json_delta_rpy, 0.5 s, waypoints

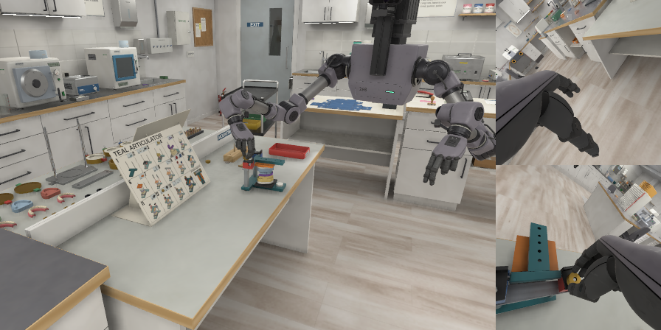R 610 -334 167, 0 1 -100, 29 96 1, 19, tips 15 29 124, 22 63 126, 5 64 125, -11 40 66, -27 38 59. L 470 360 214, 0 0 -100, -98 18 0, 96, tips 15 10 124, 26 -103 125, 5 -104 125, -11 -40 66, -27 -37 59. Base. Camera 1635 517 650, -72 -59 -37, -64 77 0

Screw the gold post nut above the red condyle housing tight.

{"right": {"position": {"x": -0.4, "y": 2.2, "z": -1.7}, "rotation": {"roll": 0.1, "pitch": 0.1, "yaw": -60.0}, "grip": 0.04, "thumb": {"thumb_x": 0.8, "thumb_y": 7.9, "thumb_z": -2.0}, "index": {"index_x": 0.0, "index_y": -2.0, "index_z": -1.0}, "middle": {"middle_x": 0.0, "middle_y": -4.2, "middle_z": -1.5}, "ring": {"ring_x": -0.1, "ring_y": 0.8, "ring_z": -4.8}, "little": {"little_x": 0.0, "little_y": 0.0, "little_z": -3.6}}, "left": {"position": {"x": -0.4, "y": 0.0, "z": -0.3}, "rotation": {"roll": 0.1, "pitch": -0.1, "yaw": -0.9}, "thumb": {"thumb_x": 0.1, "thumb_y": 0.1, "thumb_z": 0.1}, "index": {"index_x": 0.1, "index_y": 0.0, "index_z": 0.0}, "middle": {"middle_x": 0.0, "middle_y": -0.5, "middle_z": 0.0}, "ring": {"ring_x": -0.1, "ring_y": 0.0, "ring_z": 0.1}, "little": {"little_x": -0.4, "little_y": -0.4, "little_z": -0.4}}, "base": {"forward": 0.4, "left": 0.0, "turn_left": 0.0}}
